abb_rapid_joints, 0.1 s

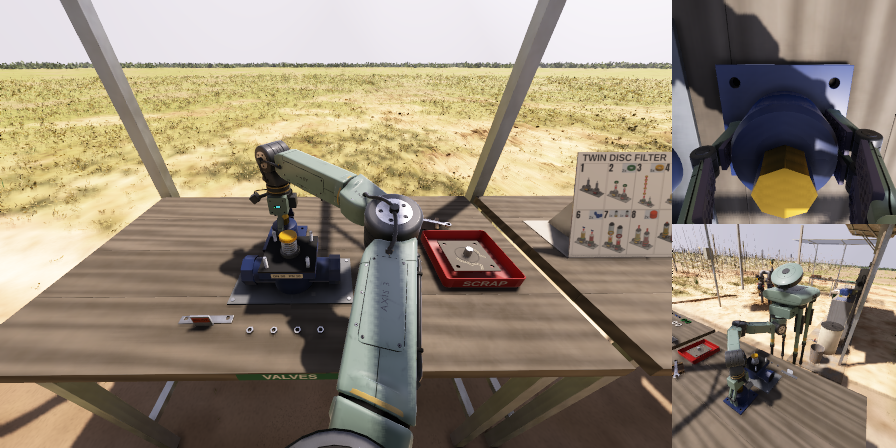R joints 23 105 -89 72 -76 96 -39, 813 154 28, 0 0 -100, 100 0 0, 77. Torso joints 558. Base. Camera 244 -1 465, 81 -1 -58, -1 -100 0
MoveAbsJ [22.5,104.7,-88.5,72.4,-76.3,95.9,-39.1], vmax, fine, tool0;
g_MoveTo 77.0;
Set_torso [558.3];
Set_base [0.0,0.0,0.0];

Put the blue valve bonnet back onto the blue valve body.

MoveAbsJ [22.5,105.1,-88.3,72.2,-76.0,96.3,-39.2], vmax, fine, tool0;
g_MoveTo 59.5;
Set_base [-0.1,0.1,0.0];
